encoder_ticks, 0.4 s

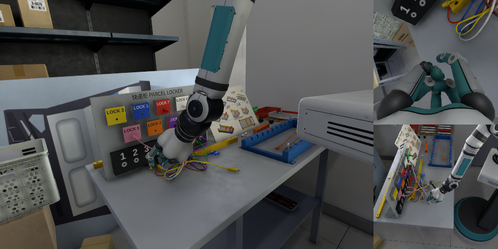R joints -56 41 121 23 -25 -173, 420 463 112, 49 44 -75, -73 -26 -63, 25, tips 0 17 121, 15 -5 147, -15 -21 75, 12 -15 97, -15 -5 147. Torso joints 765. Base. Camera -130 504 386, 94 -23 -27, -26 -96 -7
1412,2512,3429,2304,1769,82,25,0,17,121,15,-5,147,-15,-21,75,12,-15,97,-15,-5,147,765,0,0,2048

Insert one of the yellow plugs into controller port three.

1426,2501,3429,2359,1760,211,31,0,28,104,16,-5,147,-13,-18,90,12,-17,93,-15,-5,147,765,0,0,2048
